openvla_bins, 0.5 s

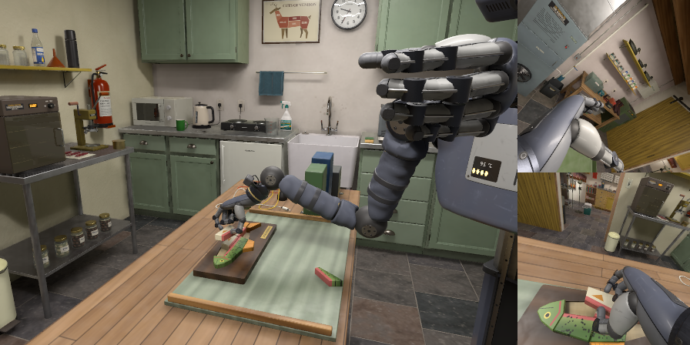R -101 186 1076, -23 97 -7, -86 -17 49, 17, tips 17 24 107, 17 67 108, 7 45 64, -10 42 56, -22 41 51. L 105 -91 299, -99 -3 13, 13 -36 92, 96, tips 15 12 123, 21 -106 124, 4 -106 125, -13 -107 122, -28 -104 102. Base. Camera 1358, 1 -97 -26

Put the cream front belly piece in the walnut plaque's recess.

121 132 115 129 99 120 4 127 128 128 128 128 128 128 128 127 128 128 128 128 128 127 128 128 128 128 128 128 255 128 128 128 128 128 128 128 128 128 128 128 128 128 128 128 128 128 128
